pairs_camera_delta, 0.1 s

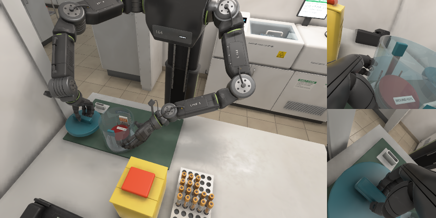R -356 35 809, -10 88 45, 23 -42 88, 19, tips 14 24 104, 18 56 106, 3 55 105, -10 54 102, -23 52 92. L -152 102 783, -84 16 51, 27 -69 67, 81, tips 13 20 97, 17 -101 97, 3 -99 99, -10 -95 99, -24 -92 83. Base. Camera 711, 2 -69 -72

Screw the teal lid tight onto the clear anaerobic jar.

R: position x=+1 y=-43 z=-43 rotation rx=+0.4 ry=-1.8 rz=-2.4 grip=-14 thumb thumb_x=+1 thumb_y=+19 thumb_z=-6 index index_x=+0 index_y=-12 index_z=-4 middle middle_x=+0 middle_y=-5 middle_z=-2 ring ring_x=+0 ring_y=-4 ring_z=-1 little little_x=+0 little_y=+0 little_z=+0 | L: position x=-1 y=+0 z=+1 rotation rx=+0.1 ry=+0.1 rz=+0.1 thumb thumb_x=+0 thumb_y=-1 thumb_z=+0 index index_x=+0 index_y=+8 index_z=+4 middle middle_x=+0 middle_y=+1 middle_z=+0 ring ring_x=+0 ring_y=+0 ring_z=+0 | base forward=+0 left=+0 turn_left=+0.0
